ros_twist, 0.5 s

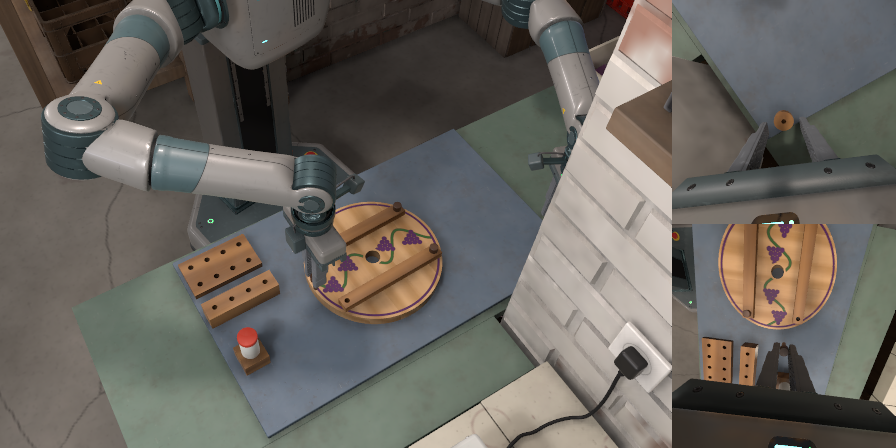R 605 -321 930, -1 -1 -100, 99 -17 -1, 16. L 789 148 852, 0 0 -100, -85 53 0, 58. Base. Camera 1108 -697 1966, -44 37 -81, 65 76 -1

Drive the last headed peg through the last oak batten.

right_twist: {linear: {x: 0.043, y: 0.056, z: -0.075}, angular: {x: 0.00, y: 0.00, z: 0.00}}
right_gripper: {position: 0.008}
left_twist: {linear: {x: 0.000, y: 0.001, z: 0.000}, angular: {x: 0.00, y: 0.00, z: 0.00}}
left_gripper: {position: 0.058}
cmd_vel: {linear: {x: 0.000, y: 0.000}, angular: {z: 0.000}}
